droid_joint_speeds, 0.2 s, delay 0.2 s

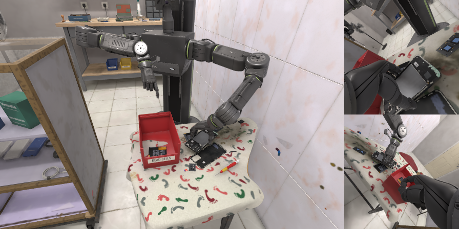R joints 106 24 -98 131 -113 65 -110, 365 50 746, -1 -3 -100, 70 71 -3, 0, tips 28 65 80, 24 92 102, 4 34 54, -8 31 49, -18 32 46. L joints 89 71 -111 92 127 -69 -108, 431 335 598, 10 -1 -99, 39 92 3, 70, tips 14 2 104, 17 -80 106, 3 -81 105, -11 -81 102, -23 -76 91. Torso joints 437. Camera 1027 434 1127, -76 -32 -56, -39 92 0

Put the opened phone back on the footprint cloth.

[0.00, 0.00, 0.00, 0.00, 0.00, 0.00, 0.00, 1.00, 0.000, 0.000, 0.000, 0.000, 0.000, 0.000, 0.000, 0.000, 0.000, 0.000, 0.000, 0.000, 0.000, 0.000, 0.000, -0.08, -0.16, 0.09, -0.43, 0.11, 0.19, 0.30, 0.32, 0.000, 0.000, 0.000, 0.000, 0.000, 0.000, 0.000, 0.000, 0.000, 0.000, 0.000, 0.000, 0.000, 0.000, 0.000, 0.000]
